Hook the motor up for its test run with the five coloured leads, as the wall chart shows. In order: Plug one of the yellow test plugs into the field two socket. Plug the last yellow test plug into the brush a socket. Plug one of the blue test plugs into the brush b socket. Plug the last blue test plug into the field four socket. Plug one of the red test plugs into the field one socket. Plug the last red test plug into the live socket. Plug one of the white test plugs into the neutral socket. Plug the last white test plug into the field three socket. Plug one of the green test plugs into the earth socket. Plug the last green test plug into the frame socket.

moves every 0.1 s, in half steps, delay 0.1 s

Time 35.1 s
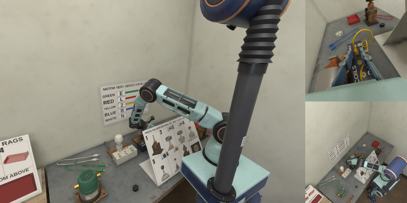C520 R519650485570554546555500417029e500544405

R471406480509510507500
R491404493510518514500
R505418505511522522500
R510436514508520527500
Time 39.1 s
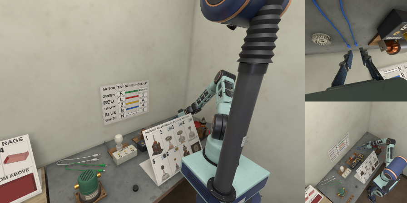C520 R541651527432565533456500410029e605539450

R460534523
R465538519
R470540514
R477536509
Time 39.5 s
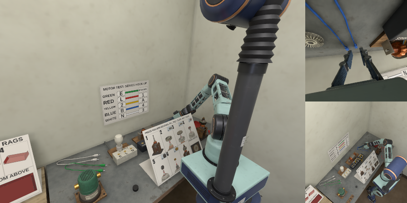C520 R533659531433566532457500410029e600547455

R485526506
R493514503
hold
hold
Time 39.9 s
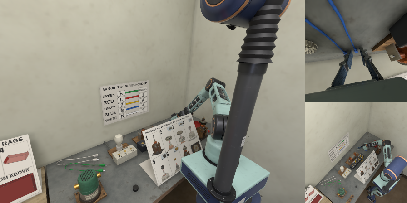C520 R530664533433566532456500410029e599551457

hold
R500500500500500500471
hold
hold
hold
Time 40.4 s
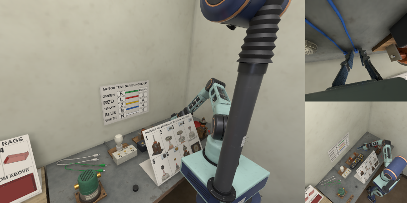C520 R530664532433566533456500410011e599551457

hold
hold
hold
hold
R500474502
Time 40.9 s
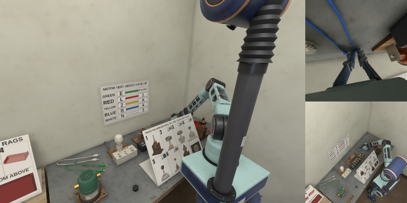C520 R530664532433566533456500410011e599551457

R497450504500502500500
R493444505499514496500
R488458502495526491500
R486478502494532489500
